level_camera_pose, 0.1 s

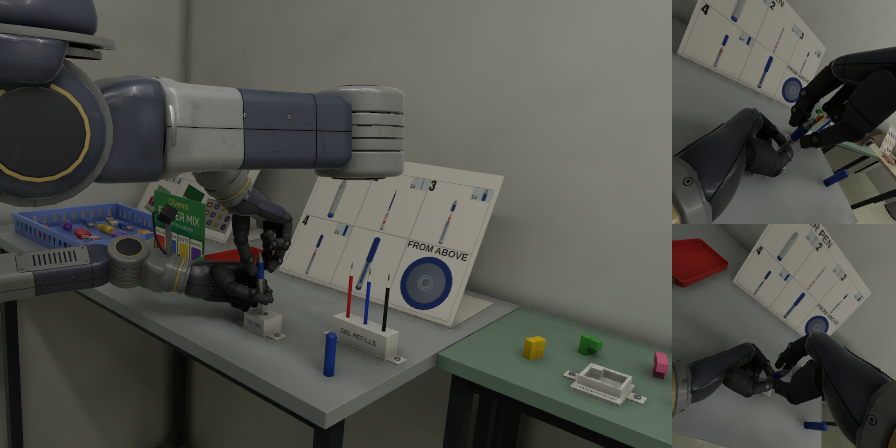R -102 274 894, 8 100 1, 67 -6 74, 15, tips 15 32 124, 24 61 125, 6 62 125, -10 40 66, -21 39 59. L -89 331 889, 79 26 -55, -57 0 -82, 0, tips 17 -42 122, 18 -49 123, 6 -45 63, -10 -43 56, -22 -42 51. Base. Camera 1248, 2 22 98, 100 -8 0
R474569474508600501567494574015t500500500i500500500m500500500r500500500l500500500 L478583472579526445443500418000t500500500i500500500m500500500r500500500l500500500 B500500500

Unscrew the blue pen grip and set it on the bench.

R474569474509600500594492534015i500499500l501500499 L476583475580526446444500417000t502472483i506530480l501500500
